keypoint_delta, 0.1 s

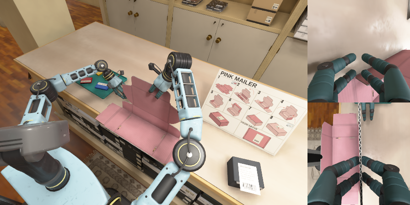R 20 544 535, -34 91 22, 55 1 83, 0, tips 19 -3 129, 19 9 129, -19 10 130, -19 -3 129. L -158 747 712, 57 78 -25, 61 -61 -51, 9, tips 18 13 131, 19 -13 131, -19 -13 131, -19 13 131. Base. Camera 1701, 2 75 66, 100 -2 0

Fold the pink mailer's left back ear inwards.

R499503500500499500500499500t500519488i500469479m500468478r500529478 L501503499504497499498502504t500500499i500500500m500500500r500500500 B500500500
